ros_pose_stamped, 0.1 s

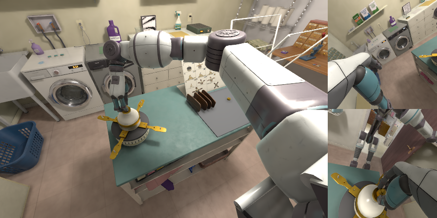R 646 -43 240, 0 0 -100, -87 49 0, 17, tips 21 39 153, 34 77 154, 9 76 153. L 455 478 557, 0 0 -100, -100 0 0, 119, tips 21 14 152, 30 -130 154, 6 -130 154. Base. Head -25 46. Camera 151 -33 685, 63 -29 -72, -42 -91 0
right_pose: {position: {x: 0.6457, y: -0.0429, z: 0.2396}, orientation: {x: -0.505, y: 0.863, z: -0.003, w: 0.000}}
right_gripper: {position: 0.0168}
right_thumb: {thumb_x: 0.0206, thumb_y: 0.0391, thumb_z: 0.1526}
right_index: {index_x: 0.0339, index_y: 0.0766, index_z: 0.1542}
right_middle: {middle_x: 0.0087, middle_y: 0.0759, middle_z: 0.1534}
left_pose: {position: {x: 0.4552, y: 0.4776, z: 0.5572}, orientation: {x: -0.707, y: 0.707, z: -0.001, w: 0.001}}
left_gripper: {position: 0.1190}
left_thumb: {thumb_x: 0.0214, thumb_y: 0.0135, thumb_z: 0.1519}
left_index: {index_x: 0.0299, index_y: -0.1296, index_z: 0.1536}
left_middle: {middle_x: 0.0058, middle_y: -0.1301, middle_z: 0.1545}
base: {forward: 0.0000, left: 0.0000, turn_left: 0.000}
head: {pan: -0.437, tilt: 0.804}

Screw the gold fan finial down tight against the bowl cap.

right_pose: {position: {x: 0.6446, y: -0.0442, z: 0.2406}, orientation: {x: -0.298, y: 0.954, z: -0.001, w: 0.003}}
right_gripper: {position: 0.0005}
right_thumb: {thumb_x: 0.0243, thumb_y: 0.0623, thumb_z: 0.1448}
right_index: {index_x: 0.0320, index_y: 0.0644, index_z: 0.1504}
right_middle: {middle_x: 0.0081, middle_y: 0.0675, middle_z: 0.1502}
left_pose: {position: {x: 0.4543, y: 0.4770, z: 0.5579}, orientation: {x: -0.707, y: 0.707, z: -0.001, w: 0.001}}
base: {forward: -0.0001, left: -0.0001, turn_left: 0.000}
head: {pan: -0.436, tilt: 0.804}
